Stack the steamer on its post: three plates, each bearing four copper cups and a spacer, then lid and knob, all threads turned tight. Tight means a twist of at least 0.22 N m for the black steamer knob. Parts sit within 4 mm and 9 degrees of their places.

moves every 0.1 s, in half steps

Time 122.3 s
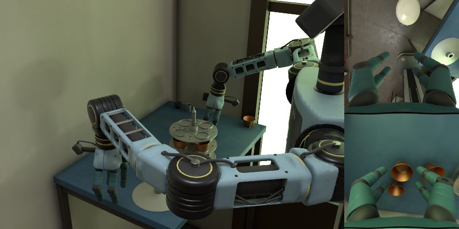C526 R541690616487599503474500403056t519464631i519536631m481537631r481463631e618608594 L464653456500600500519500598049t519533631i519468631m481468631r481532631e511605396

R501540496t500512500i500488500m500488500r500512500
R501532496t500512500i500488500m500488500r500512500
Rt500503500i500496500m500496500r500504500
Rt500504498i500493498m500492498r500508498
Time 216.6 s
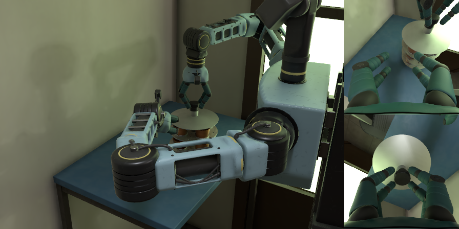C526 R521641562500600500401500486026t518479631i519521631m481521631r481478631e583585606 L494648533514557581598500483049t519533631i519467631m481468631r481533631e485609412

R501500498500340500500
R501498498500340500500e493510502
R501498498502342501500
R502498499502342501500
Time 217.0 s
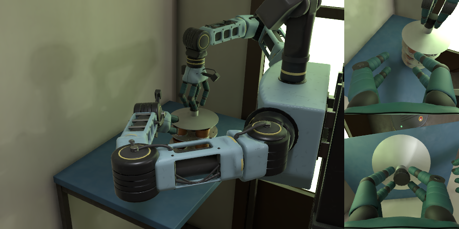C526 R520641562500600499446500416026t518479631i519521631m481521631r481478631e583587606 L494648533514557581598500483049t519533631i519467631m481468631r481533631e485609412

R502500499502342501500e494508500
R502500499502340501500
R502500499502340501500
R502498499502340501500e494508500
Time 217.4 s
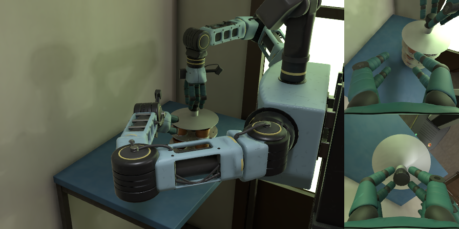C526 R520641562500600500528500404026t518479631i519521631m481521631r481478631e583588607 L494648533514557581598500483049t519533631i519467631m481468631r481533631e485609412

R501498498502342501500
R501498498502342501500
R501500498502342501500e496506501
R502500499502340501500
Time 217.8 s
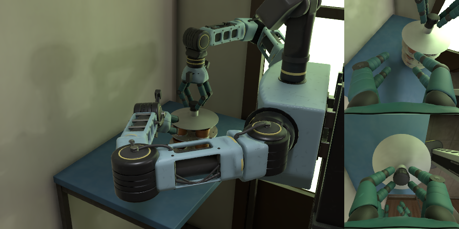C526 R520641562500600500591500459026t518479631i519521631m481521631r481478631e582590607 L494648533514557581598500483049t519533631i519467631m481468631r481533631e485609412

R502500499502344501500
R502498499502360501500
R502498499500382500500
R502498499500422500500
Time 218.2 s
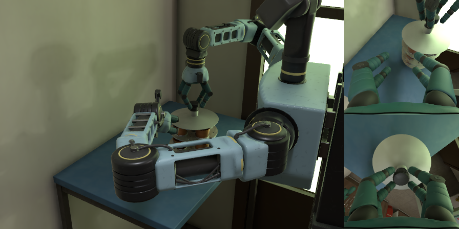C526 R520641562500600500594500535026t518479631i519521631m481521631r481478631e582592607 L494648533514557581598500483049t519533631i519467631m481468631r481533631e485609412

R502500499500456500500
hold
hold
hold
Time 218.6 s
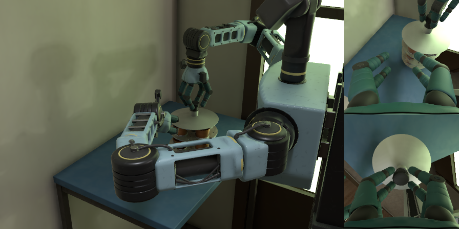C526 R521641562500600500585500552026t518479631i519521631m481521631r481478631e582592608 L494648533514557581598500483049t519533631i519467631m481468631r481533631e485609412

hold
R501498498500502500500t500506500i500495500m500494500r500506500
R501498498500506500500t500502500i500499500m500498500r500502500
R501498498500516500500t500505499i500493498m500493498r500508498e497492497
R501498498500532500500t500505500i500496500m500495500r500505500
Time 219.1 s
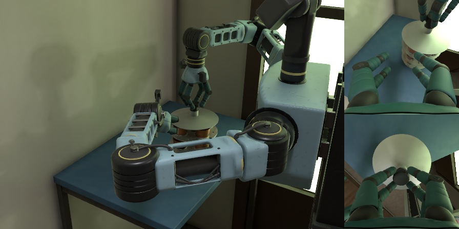C526 R520641562500600500587500550020t518482631i519518630m481518631r481482631e581592608 L494648533514557581598500483049t519533631i519467631m481468631r481533631e485609412

R502498499500570500500
R502498499500610500500t500499500i500497501m500502501r500498501
R502500499500640500500t500503499i500498500m500497499r500503499e499486496
R502500499500654500500t500507497i500493497m500491496r500509496
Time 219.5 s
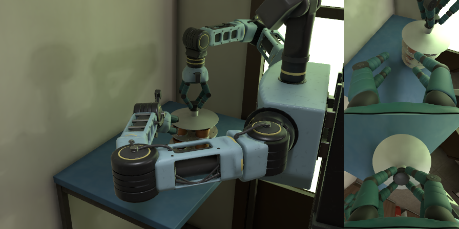C526 R520641562500600500600500504015t519484631i519514631m481516631r481484631e582591607 L494648533514557581598500483049t519533631i519467631m481468631r481533631e485609412

R502500499500658500500t500512496i500488495m500485494r500516494
R502500499500660500500t500511496i500487494m500485494r500516493
R502498499498662499500e501488496
R502498499498662499500t500508497
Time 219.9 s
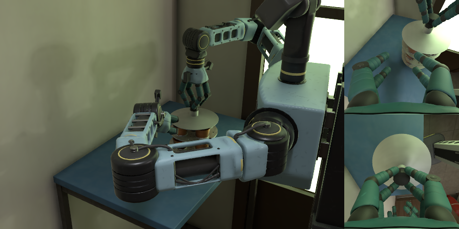C526 R520641562500600500569500427010t519487630i519513630m481513630r481487630e582589607 L493648533514557581598500483049t519533631i519467631m481468631r481533631e485609412

R502498499498662499500
R502498499500662500500e501490498
R502498499500662500500
R502498499500662500500e501484496
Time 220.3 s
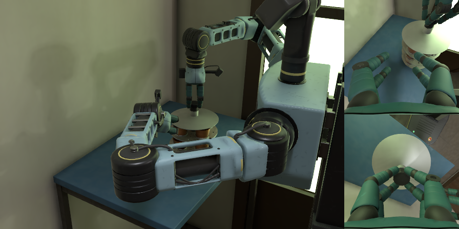C526 R520641562500600500488500401009t519487630i519513630m481513630r481487630e582588606 L494648533514557581598500483049t519533631i519467631m481468631r481533631e485609412

R502498499500662500500
R502498499498658499500
R502498499498636501500e505490497
R502498499499612502500
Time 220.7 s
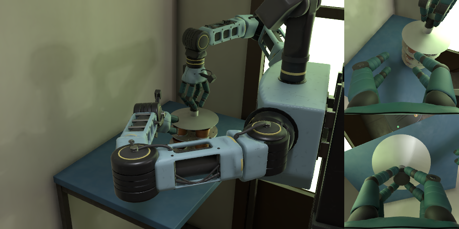C526 R520641562500600500418500443009t519487630i519513630m481513630r481487630e583586606 L494648533514557581598500483049t519533631i519467631m481468631r481533631e485609412

R502498499500592500500t499506498i500490496m500489496r500511496
R502498499500582500500t499507497i500489495m500488495r500512495
R502498499500578500500t499508496i500488494m500486494r500513494
R502498499500576500500e501490496
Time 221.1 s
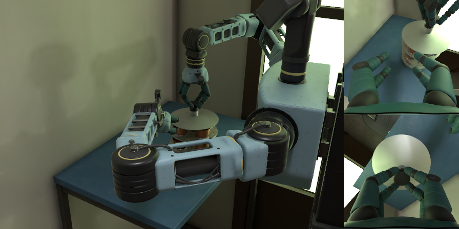C526 R520641562500600500401500487009t519487630i519513630m481514630r481488630e583585606 L494648533514557581598500483049t519533631i519467631m481468631r481533631e485609412

R502498499500576500500t500508497i500488495
R502498499500576500500
R502498499499578502500
R502498499499574502500
